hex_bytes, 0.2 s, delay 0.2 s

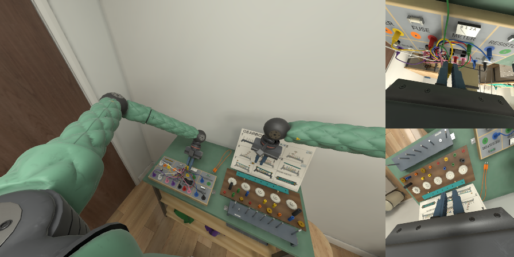R 327 529 392, 0 100 1, -82 0 57, 14. L -29 717 490, -34 71 -61, 87 -1 -49, 11. Camera 826, 0 63 78, 100 0 0

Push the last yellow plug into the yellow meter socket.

800801800800800800DF888680B871800800800FFF
